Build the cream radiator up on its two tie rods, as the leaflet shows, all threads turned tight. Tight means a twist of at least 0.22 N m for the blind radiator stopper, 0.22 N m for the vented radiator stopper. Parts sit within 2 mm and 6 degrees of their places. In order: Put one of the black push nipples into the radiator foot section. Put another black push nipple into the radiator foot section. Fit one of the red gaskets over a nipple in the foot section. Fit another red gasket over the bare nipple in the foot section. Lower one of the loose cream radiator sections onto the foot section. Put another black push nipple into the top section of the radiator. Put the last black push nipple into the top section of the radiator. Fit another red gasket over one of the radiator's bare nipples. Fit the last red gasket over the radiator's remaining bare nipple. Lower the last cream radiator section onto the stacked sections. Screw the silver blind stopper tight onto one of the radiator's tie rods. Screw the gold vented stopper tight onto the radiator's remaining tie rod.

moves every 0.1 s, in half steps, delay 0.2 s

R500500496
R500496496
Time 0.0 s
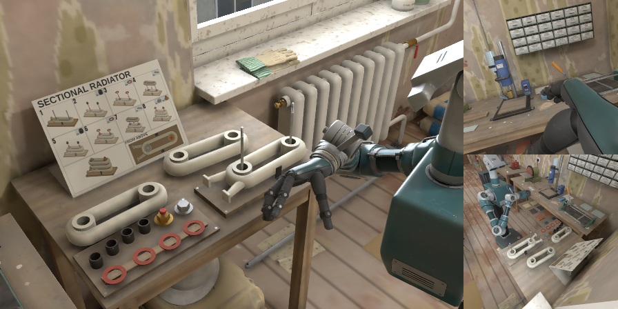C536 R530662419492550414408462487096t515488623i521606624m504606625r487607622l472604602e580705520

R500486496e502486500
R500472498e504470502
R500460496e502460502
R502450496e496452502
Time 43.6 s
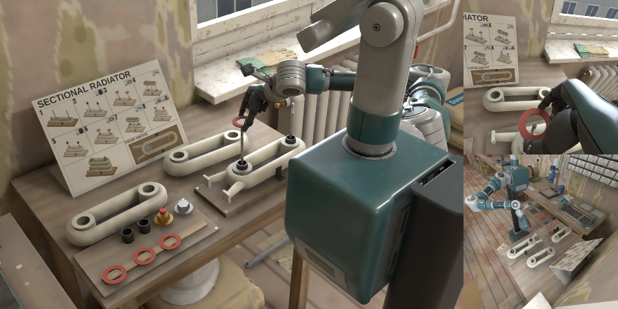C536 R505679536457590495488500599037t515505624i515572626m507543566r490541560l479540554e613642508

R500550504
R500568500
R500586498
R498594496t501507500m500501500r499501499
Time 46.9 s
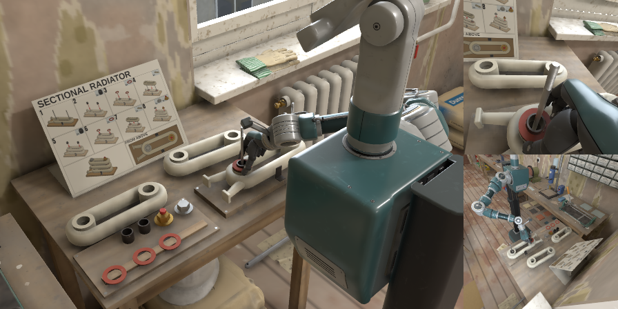C536 R505717537457590494488500599040t515504624i515574626m507544566r490542559l478540554e610656505

R500416498t500497500m500499505l500500503e511464509
R500398498t500501500m500500505r500498503e511456511
R496392496t500504500m499500504r500500502e507458511
R489394485500498500500t499505500r500500502l500500502
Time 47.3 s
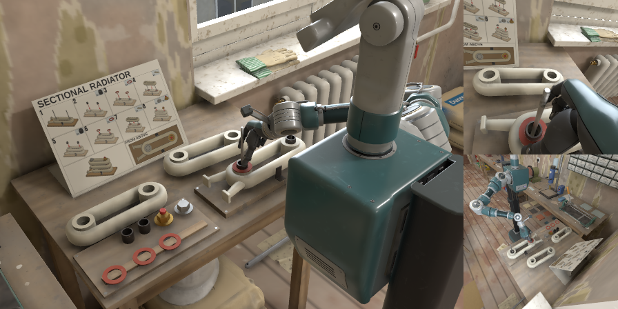C536 R505706537456590495488500599052t515498624i515587625m507543570r490540561l478540556e612652506

R478412470500496500500t499505500r500500502
R460464447500494500500t500503500m500500501l501500501
R445520428500490500500r500501502
R438552419500488500500l501499501
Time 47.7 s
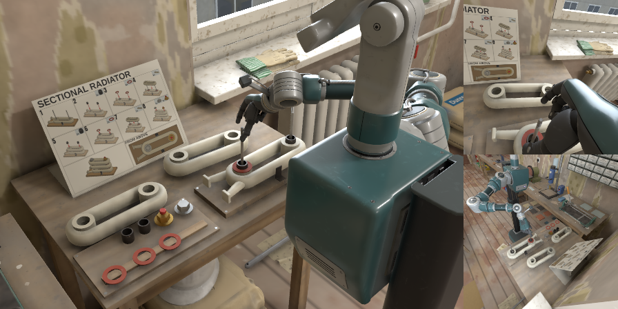C536 R503685534456590494487500599048t515503624i515589625m506543574r490539564l478540558e611645508

R438558421500490502500t500501500e444540504
R440558421500490502500
R440558421500490500500
R440558421500490500500
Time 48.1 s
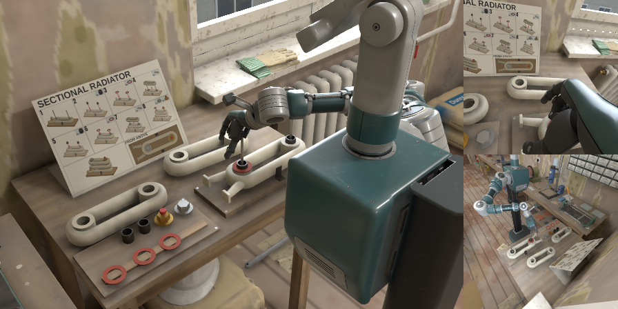C536 R491692519457590491480500598047t515504624i515589625m506543574r490540566l479539559e600652510

R440556421500490500500e435546487
R440558421500490500500e435544485
R440558421500490500500e433544479
R439556423500490500500e434546475
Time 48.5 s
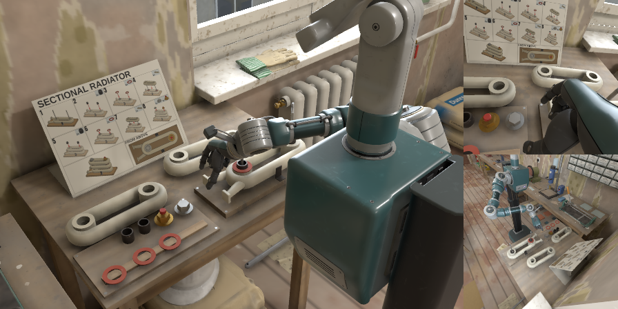C536 R478704503457590488473500596046t515505624i515589625m506543574r490540566l479539560e586663508

R439554423500490502500e436542471
R445552428500490502500e440540468
R450546436502492500500e448534468
R463536451502494500500e460524475
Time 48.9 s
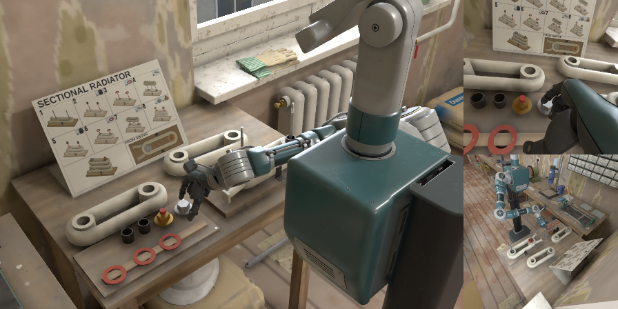C536 R466717486458589484466501594046t515505624i515589625m506543574r490540566l479539560e571672503

R474524466500496500500
R487512481
hold
hold
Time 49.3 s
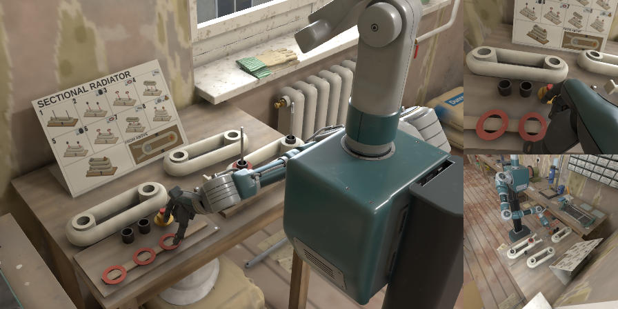C536 R458725476459590483461500592046t515505624i515589625m506543574r490540566l479539560e562678497

hold
hold
hold
R500500500
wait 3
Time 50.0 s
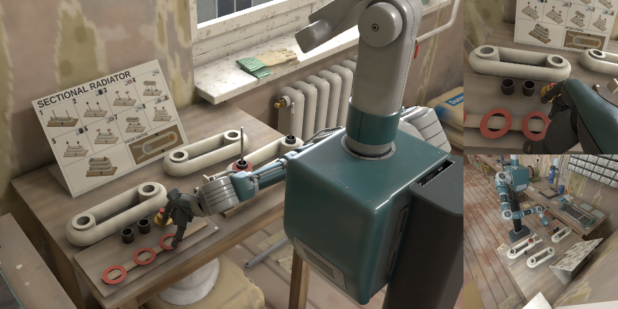C536 R457725475459589482461500592046t515505624i515589625m506543574r490540566l479539560e562678496

R498512500
R496524504
R498530504
R498530502
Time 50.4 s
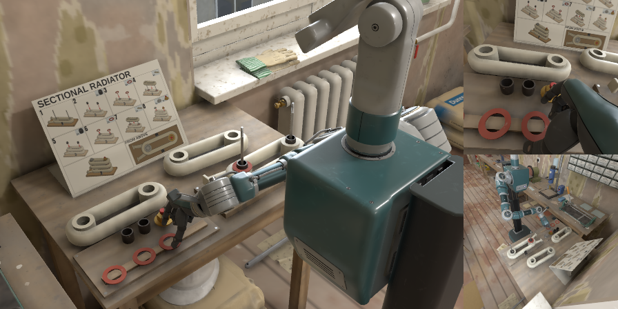C536 R457727476459589482461500592046t515505624i515589625m506543574r490540566l479539560e562678496

R500526500
R500522498
R500512498
hold
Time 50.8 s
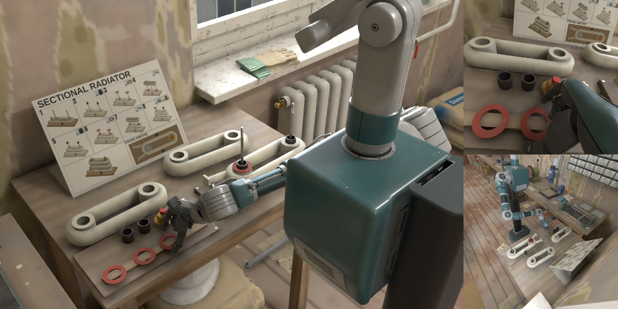C536 R456733477459589482461500592046t515505624i515589625m506543574r490540566l479539560e562681494

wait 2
Rt500505500i500494500
hold
Rt500505500i500494500
Rt500504500i500494500
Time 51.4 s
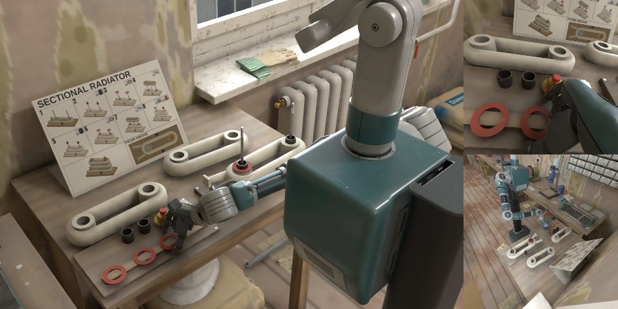C536 R456734477459589482461500592045t515506624i515588625m506543574r490540566l479539560e563681494

Rt500504500i500494500
Rt500504500i500495500
Rt500501500i500498500
Rt501505500i501495500m500500498r500500498l500500498
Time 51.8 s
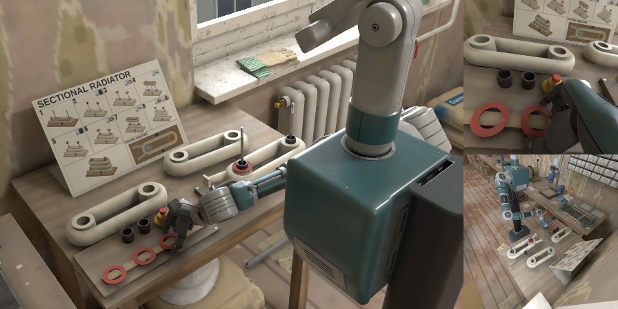C536 R456734477459589482461500592035t515511624i515580625m506543574r490540566l479539560e563681494

R500492498m500500497r500500497e498492506
R500478498t500506500i501494500m500500497l501500497e499486512
R506458504t500506500m500500497r500500497e505480516
R515438511500502500500m500500497r500500497l501501498e512476523
R528428526500506500500i500494499m500500497l500500498e526470528
